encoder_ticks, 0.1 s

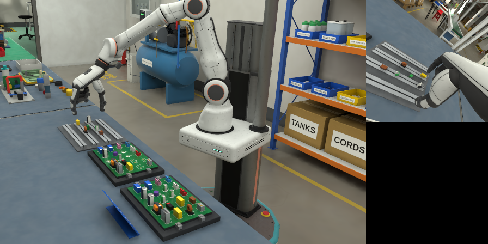R joints 60 10 113 32 40 -80, 424 -431 79, 0 1 -100, 93 -36 -1, 68, tips 22 4 176, 22 126 178, 9 62 105, -14 57 93, -30 55 85. Torso joints 360. Base. Camera 1356 882 605, -72 -60 -35, -64 76 3
2733,2165,3330,2408,2507,1140,68,22,4,176,22,126,178,9,62,105,-14,57,93,-30,55,85,360,0,0,2048

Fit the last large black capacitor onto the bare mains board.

2730,2169,3332,2406,2496,1150,50,22,18,176,22,113,178,9,62,105,-14,57,93,-30,55,85,360,0,0,2048
